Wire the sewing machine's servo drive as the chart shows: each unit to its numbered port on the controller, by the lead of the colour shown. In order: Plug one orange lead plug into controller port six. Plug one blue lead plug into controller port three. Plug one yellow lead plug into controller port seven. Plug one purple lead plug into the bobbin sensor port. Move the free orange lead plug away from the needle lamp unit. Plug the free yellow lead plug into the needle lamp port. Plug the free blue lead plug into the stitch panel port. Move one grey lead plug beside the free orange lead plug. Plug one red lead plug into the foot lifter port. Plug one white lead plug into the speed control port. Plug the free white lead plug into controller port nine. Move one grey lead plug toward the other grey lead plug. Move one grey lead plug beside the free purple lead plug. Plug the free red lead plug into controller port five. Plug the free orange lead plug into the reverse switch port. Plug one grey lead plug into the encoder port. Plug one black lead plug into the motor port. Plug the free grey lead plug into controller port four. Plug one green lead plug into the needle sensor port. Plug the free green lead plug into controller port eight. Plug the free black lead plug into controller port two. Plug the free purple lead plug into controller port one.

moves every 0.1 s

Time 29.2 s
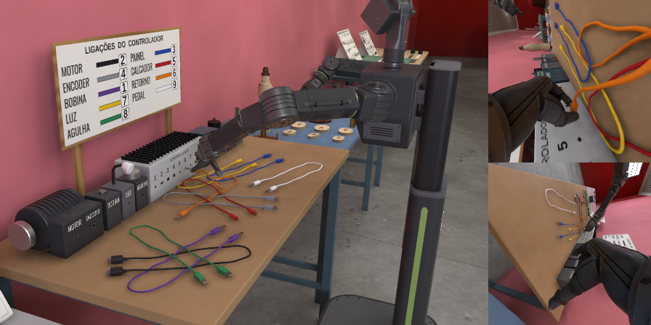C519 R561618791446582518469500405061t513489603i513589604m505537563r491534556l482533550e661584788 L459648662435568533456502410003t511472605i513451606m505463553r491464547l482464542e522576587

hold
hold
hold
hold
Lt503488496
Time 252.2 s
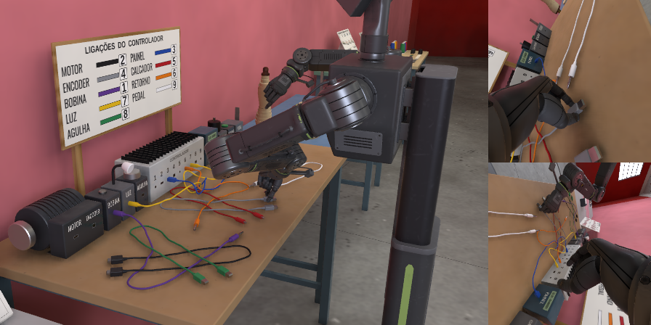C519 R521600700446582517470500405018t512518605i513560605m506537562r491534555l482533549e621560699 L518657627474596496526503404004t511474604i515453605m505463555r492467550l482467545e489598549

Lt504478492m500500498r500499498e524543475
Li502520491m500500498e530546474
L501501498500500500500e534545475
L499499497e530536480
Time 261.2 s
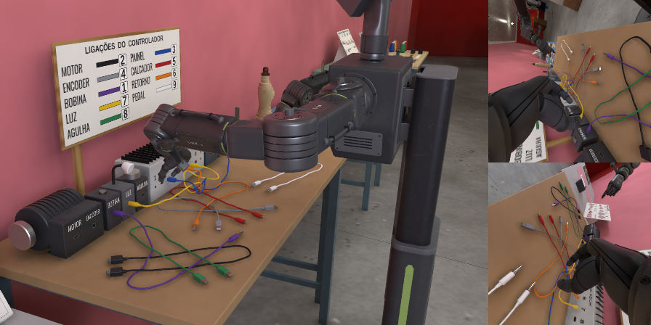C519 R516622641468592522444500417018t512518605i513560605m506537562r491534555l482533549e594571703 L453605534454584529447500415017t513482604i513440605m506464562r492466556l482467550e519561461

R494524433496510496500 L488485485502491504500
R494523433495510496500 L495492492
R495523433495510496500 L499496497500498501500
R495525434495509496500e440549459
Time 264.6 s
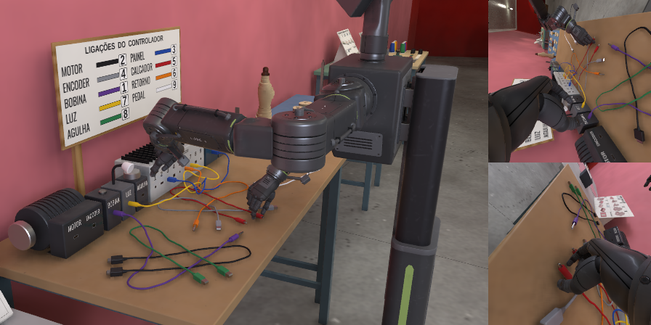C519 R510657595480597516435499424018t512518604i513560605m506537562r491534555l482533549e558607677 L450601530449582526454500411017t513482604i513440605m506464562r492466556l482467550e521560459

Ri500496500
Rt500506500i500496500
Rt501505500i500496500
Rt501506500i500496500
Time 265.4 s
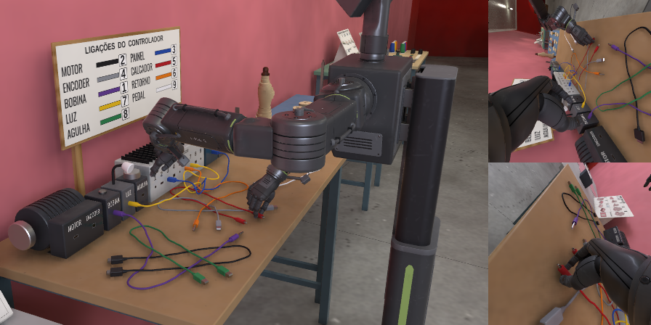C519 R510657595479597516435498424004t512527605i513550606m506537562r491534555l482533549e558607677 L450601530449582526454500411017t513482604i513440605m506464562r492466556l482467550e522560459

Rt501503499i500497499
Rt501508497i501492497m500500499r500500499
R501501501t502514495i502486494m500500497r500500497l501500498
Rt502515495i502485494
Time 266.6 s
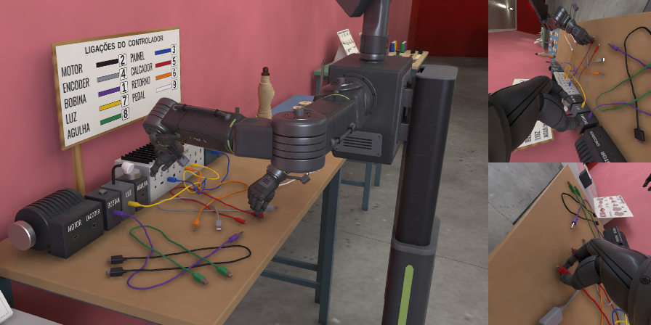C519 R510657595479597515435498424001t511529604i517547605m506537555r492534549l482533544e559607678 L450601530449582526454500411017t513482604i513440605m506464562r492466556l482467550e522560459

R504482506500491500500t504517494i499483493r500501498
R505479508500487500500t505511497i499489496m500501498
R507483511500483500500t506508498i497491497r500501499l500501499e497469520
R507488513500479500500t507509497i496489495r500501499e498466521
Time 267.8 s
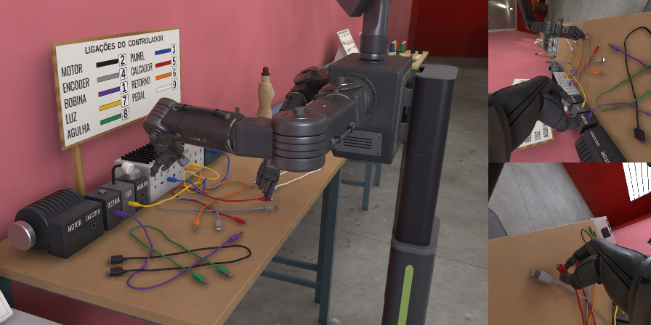C519 R516648606474597500493498400002t514529604i516548606m506538553r492536547l481535542e555577692 L450601530449582526454500411017t513482604i513440605m506464562r492466556l482467550e522560459

R507500516500476500500
R506500516500476500500e497484501
R507500515500476500500
R508500515500475499500
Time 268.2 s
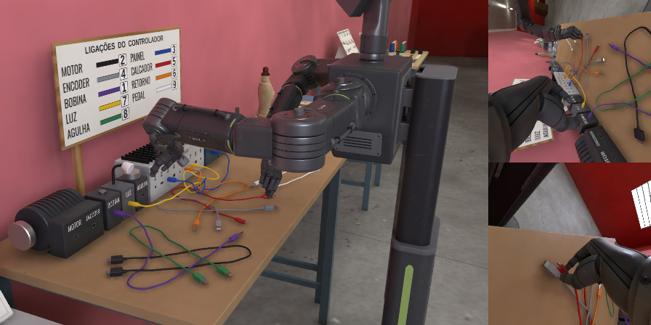C519 R518648611475597492523498403002t513529604i513548605m506538553r492536547l481535542e554569692 L450601530449582526454500411017t513482604i513440605m506464562r492466556l482467550e522560459

R509499514500475500500
R509499514500475500500
R508499514499475500500
R508500514499476499500
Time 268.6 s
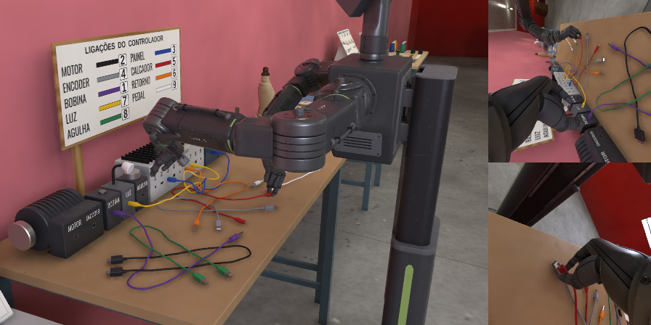C519 R521648615478597487547498412002t513529604i513548605m506538553r492536547l481535542e556572693 L450601530449582526454500411017t513482604i513440605m506464562r492466556l482467550e522560459

R508501514500476500500e496502497
R508503515500476500500e494502496
R507504514500475500500e492502495
R507506514500476500500e491503494
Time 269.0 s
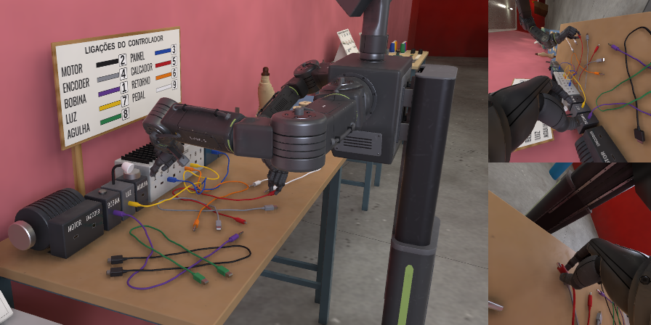C519 R523649620483596480572498430001t514529604i513548605m506538553r492536547l481535542e555573693 L450601530449582526454500411017t513482604i513440605m506464562r492466556l482467550e522560459

R507507514500476500500e491503494
R507509514501477500500e490504493
R507514513501478500500t500513495i502488495r500501500e489505492
R506519511501481500500t499497502i499504502m500498509r500498508l501498508e487504491
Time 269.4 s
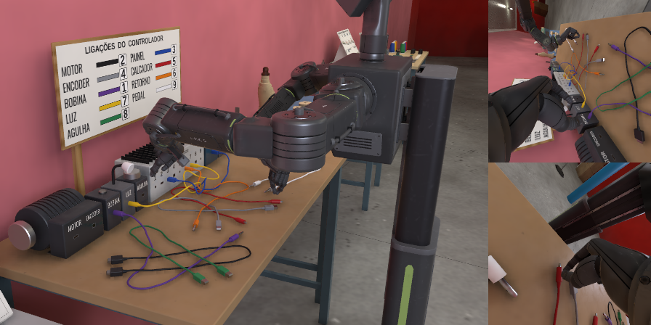C519 R525652625489596476588498452000t514535603i515542604m506538553r492536547l481535542e552574691 L450601530449582526454500411017t513482604i513440605m506464562r492466556l482467550e522560459

R500497498500504500500t499499502i499501502e502498502
Rt499501502i498499501
Rt500504501i500497500
R501496499t500506498i501493498
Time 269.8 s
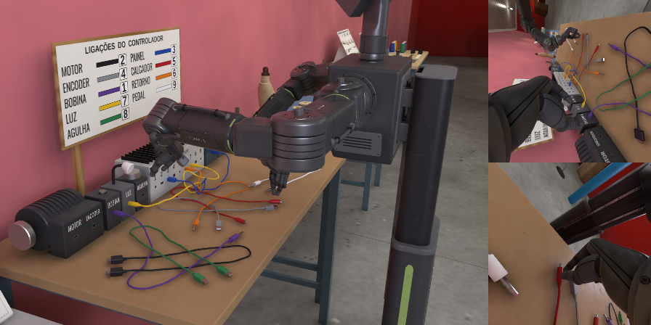C519 R525651624489597477586498449000t512533605i514544606m506536562r492534555l482533550e553574691 L450601530449582526454500411017t513482604i513440605m506464562r492466556l482467550e522560459

Rt501512495i502488495m500500498r500500498l500500498
Rt501513495i502488495
Rt503523490i504479489m500500497r500500497
R501497500m500500497l501500498
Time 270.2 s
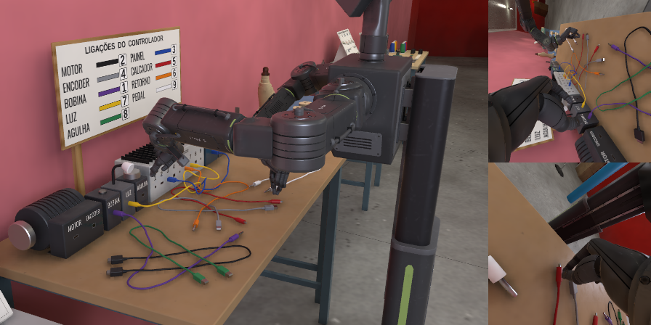C519 R525651624489597476586498449000t512535604i514542605m506536560r492534553l482533548e553574691 L450601530449582526454500411017t513482604i513440605m506464562r492466556l482467550e522560459

R502489500r500500498
R501477500m500500497r500500498l501500498
R501463501t505520491r500500498l500500498
R501454501m500500497r500500498l500500498
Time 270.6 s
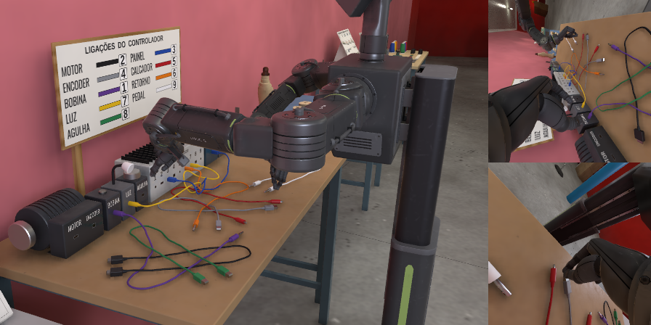C519 R525645624488596477586498449000t509537604i515542605m506536556r492534550l483533546e554571692 L450601530449582526454500411017t513482604i513440605m506464562r492466556l482467550e522560459

R502456501r500500498l500500498e506477506
R502466500m500500498r500501498
R501480500m500501498l500501498
R501490500l500501499
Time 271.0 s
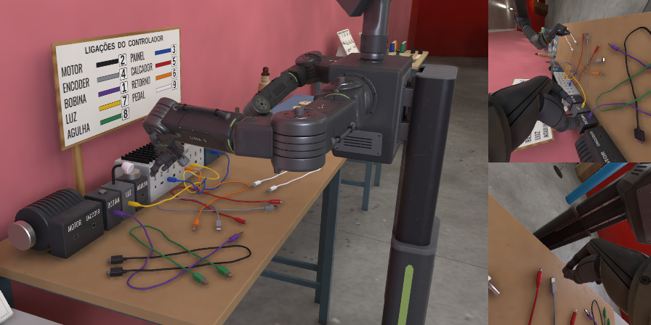C519 R525633624488597477586498449000t509537604i515541605m506537554r492534548l482533544e556565694 L450601530449582526454500411017t513482604i513440605m506464562r492466556l482467550e522560459

Rm500501499r499501499l500501499
hold
Rr500501499l500501499
Rr500501499
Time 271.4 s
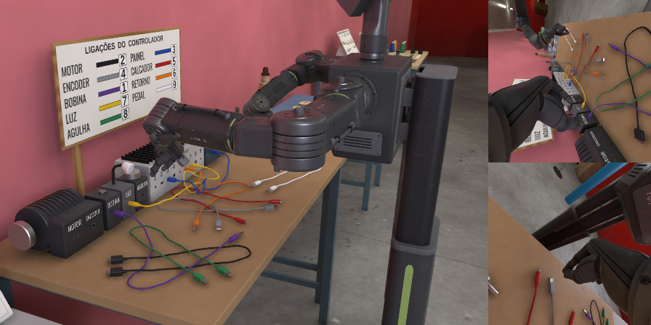C519 R525632624489597476586498449000t509537604i515541605m506538553r492535547l482535543e556564694 L450601530449582526454500411017t513482604i513440605m506464562r492466556l482467550e522560459

B500494500
B500482500
B499467500
B499454500
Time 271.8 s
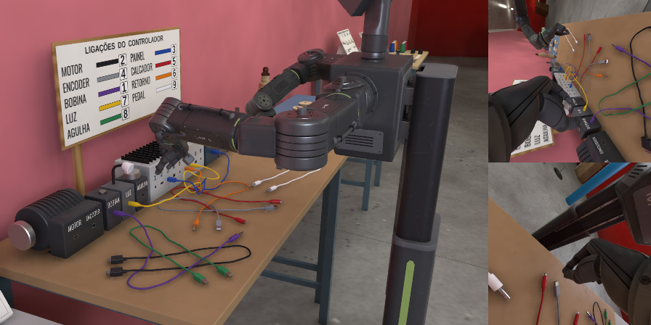C519 R528632632489597477586498449000t509537604i515541605m506538553r492536547l482535542e559564701 L453601538449582526454500411017t513482604i513440605m506464562r492466556l482467550e524560466

B499445500
B499442500
B499446500
B500456500
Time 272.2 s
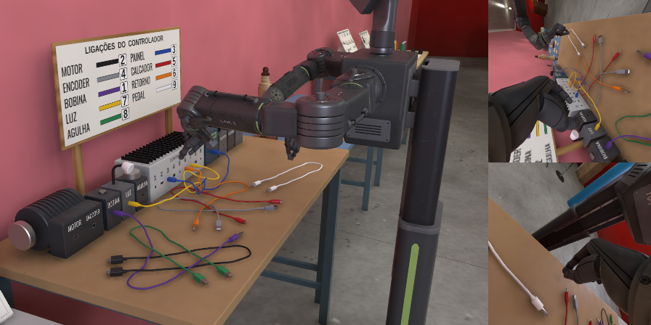C519 R538632653488596476586498449000t509537604i515541605m506538553r492536547l482535542e568564722 L463600559449582526454499411017t513482604i513440605m506464562r492466556l482467550e534560487

B500469500
B500485500
hold
hold
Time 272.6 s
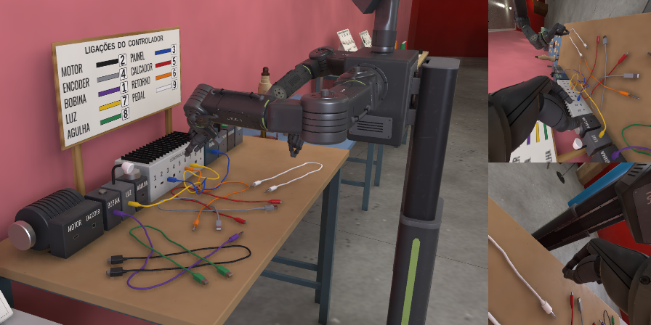C519 R541632660488596476586498449000t509537604i515541605m506538553r492536547l482535542e571564730 L466600566449582526454499411017t513482604i513440605m506464562r492466556l482467550e537560495

hold
hold
hold
hold
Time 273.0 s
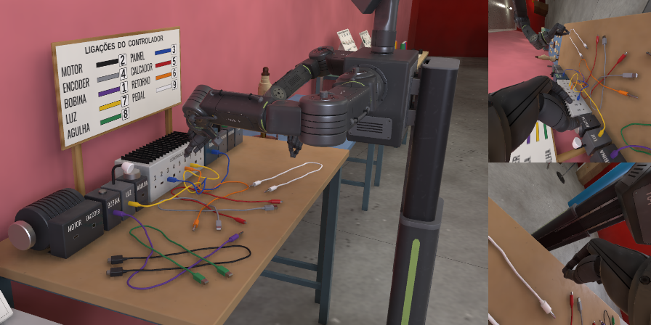C519 R540632660489596476586498449000t509537604i515541605m506538553r492536547l482535542e571564729 L466601566449582526454500411017t513482604i513440605m506464562r492466556l482467550e537560495

hold
hold
R500500496500504500500t506518492i503482491r500500501
R499500492500508500500t505506497i501493497m500499503l500500502
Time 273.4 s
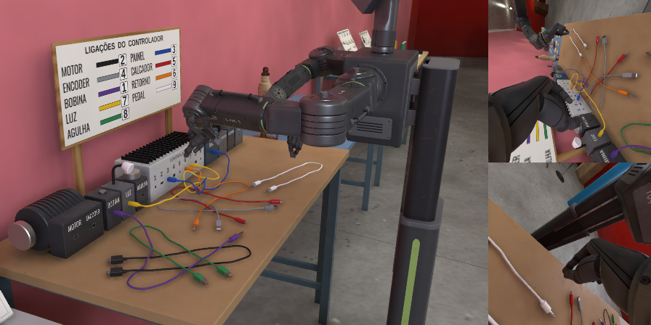C519 R540632659488597477585498447000t509537604i515541605m506538553r492536547l482535543e571564729 L465601565449582526454500411017t513482604i513440605m506464562r492466556l482467550e537560495

R497501487500514500500t504490500i499510500m500498506r500499505l501498506
R496502481500519500500t503483501i498519501m500500506r500498507l501498504
R495502478500522500500i498516500m500500505l500499503
R494502476500523501500m499500504r500499504l500500501e496499498
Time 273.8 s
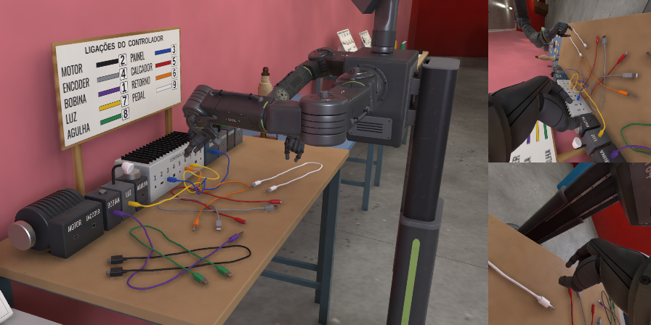C519 R538633653484597480572498431013t512522605i513558605m506537560r492534554l482533547e571565729 L465601565449582526454500411017t513482604i513440605m506464562r492466556l482467550e537560495

R494502476499524501500l500500501e495497497
R493502476500524501500m500500502l500500501e493497496
R494502476500525501500i500501500l500500501e491497494
R494502475500524501500l500500501e488494493
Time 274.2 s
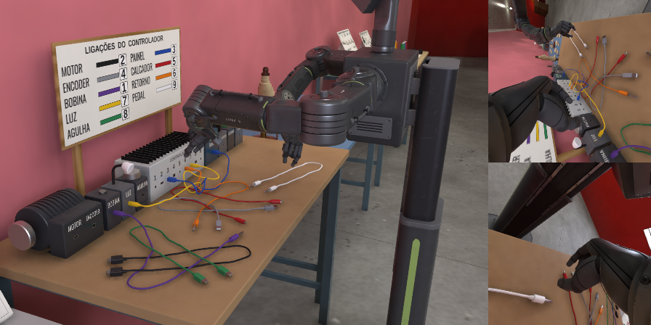C519 R535634645479597486550499414016t512519605i513559605m505536562r492533555l482533549e568564728 L465601565449582526454500411017t513482604i513440605m506464562r492466556l482467550e537560495

R494502475499524501500l500500501e485489491
R493502475499524501500e481486488
R493504474499524500500e477486484
R493507472500524500500l501500501e475495481 Le499499501
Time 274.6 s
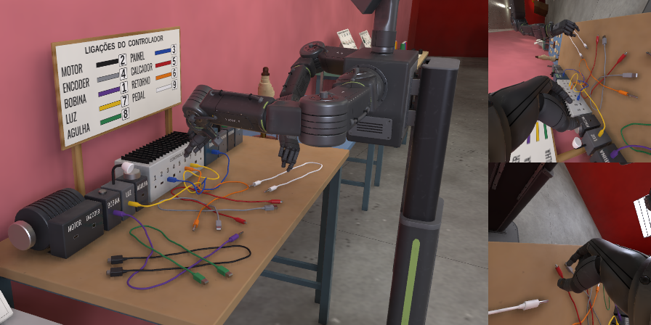C519 R533635637476597493525499403016t512519605i513560605m506536562r492533555l482533549e562560724 L465601565449582526454500411017t513482604i513440605m506464562r492466556l482467550e537560495

R492517466499522500500e476521479
R490526462499521501500e480546478
R490527465499517501500
R491522472499513502500
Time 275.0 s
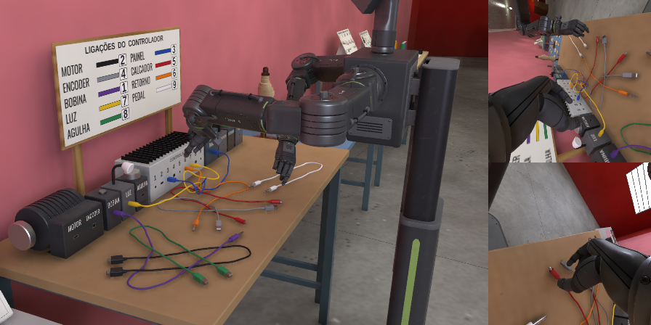C519 R529643625475597498503499400016t512519605i513560605m506536562r492533555l482533550e555570717 L465601565449582526454500411017t513482604i513440605m506464562r492466556l482467550e537560495

R495514483499509502500
R498508490
R499504496
hold
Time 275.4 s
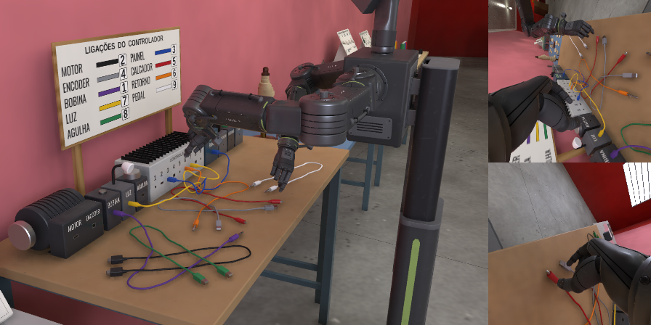C519 R528646622474597499497498400016t512519605i513560605m506536562r492533555l482533550e554578714 L466601565449582526454500411017t513482604i513440605m506464562r492466556l482467550e537560495

hold
R501501500500500500500
hold
hold
hold
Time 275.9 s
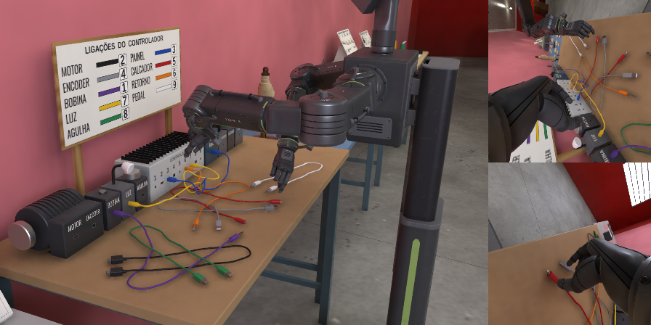C519 R528646622474597499497498400016t512519605i513560605m506536562r492533555l482533550e554579713 L465601565449582526454500411017t513482604i513440605m506464562r492466556l482467550e537560495

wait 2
R499510500500499500500
R496521500500498500500
R494529500500498500500
R493528500500497500500
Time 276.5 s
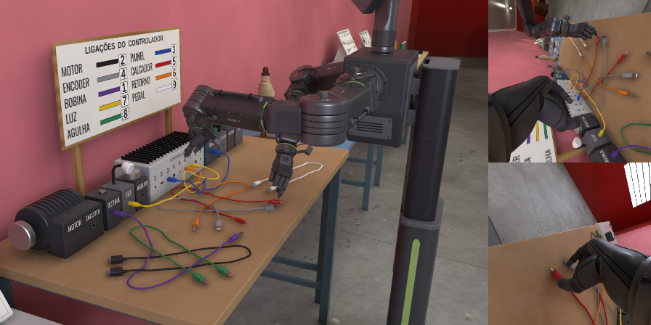C519 R527652622474597499499498400016t512519605i513560605m506536562r492533555l482533550e553581712 L465601565449582526454500411017t513482604i513440605m506464562r492466556l482467550e537560495

R496521500
R498512501
hold
hold
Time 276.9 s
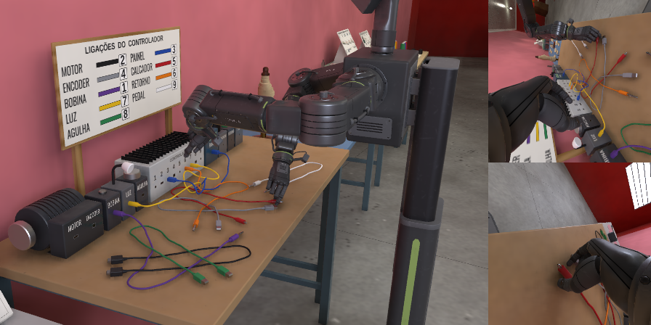C519 R525657622474597498501499400016t512519605i513560605m506536562r492533555l482533550e552583710 L465601565449582526454500411017t513482604i513440605m506464562r492466556l482467550e537560495

hold
hold
Rt501504500i500498500
Rt501506500i500496500
Ri500496500
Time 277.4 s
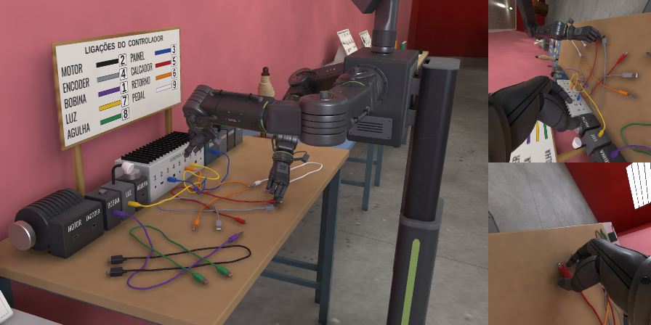C519 R525657622474597499501499400013t512521605i513557605m506536562r492533555l482533550e552583710 L465601565449582526454500411017t513482604i513440605m506464562r492466556l482467550e537560495

Rt501507499i500496500
Rt501507499i500496500
Ri500496500
R501500500t501505500i500495500
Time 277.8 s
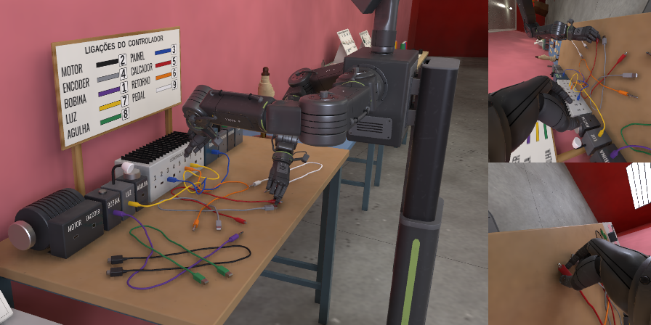C519 R525657622474597499501499400006t512527604i513553605m506536562r492533555l482533550e552583710 L465601565449582526454500411017t513482604i513440605m506464562r492466556l482467550e537560495

R501500500t501505500i500495500
Rt501505500i501495500
Rt501502500i500499500
Rt501507498i501494498m500500499l500500499
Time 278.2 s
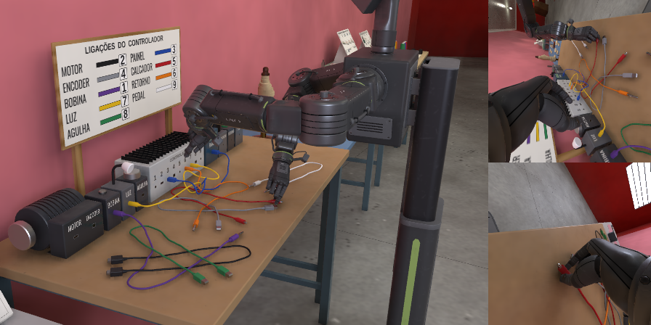C519 R525657622474597498501499400003t512528605i513551606m506536562r492533555l482533550e552583710 L466601565449582526454500411017t513482604i513440605m506464562r492466556l482467550e537560495

Rt502513495i502488495m500500497r500500498l500500498
Rt502516494i502485494
Rt502516494i502487495m500500497r500500497l500500498
Ri502486495m500500497l501500498
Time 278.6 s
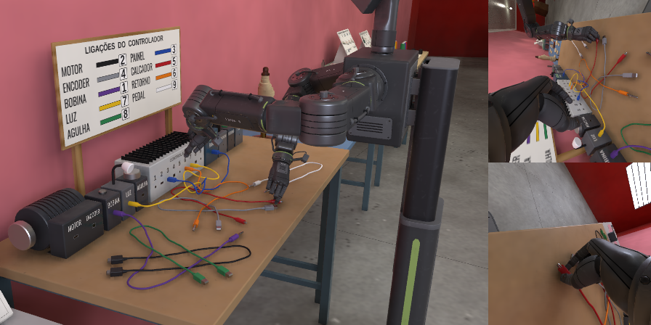C519 R525657622474597498501499400001t512529604i513549605m506537559r492533553l482533548e552583710 L465601565449582526454500411017t513482604i513440605m506464562r492466556l482467550e537560495

Rr500500498
Rm500500497r500500498l500500498
R501499500500498500500
R502498501500493500500m500500497r500500498l500500498
